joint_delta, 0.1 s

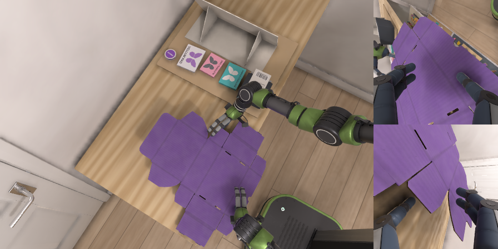R joints 11 33 36 28 -67 -92, 668 -157 856, 29 86 -41, 13 39 91, 80, tips 0 -49 146, 12 48 147, -12 48 147. L joints -13 -9 95 6 -81 -49, 450 43 829, 36 -65 -67, -32 59 -74, 80, tips 0 50 145, 12 -47 147, -12 -47 147. Torso joints 725. Base. Camera 556 267 2144, 17 -29 -94, -86 -50 0

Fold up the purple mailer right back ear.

R496502489507507498507t500493500i500501500m500501500 L498517530495446490501t500500501i500500500m500500500 B500500500
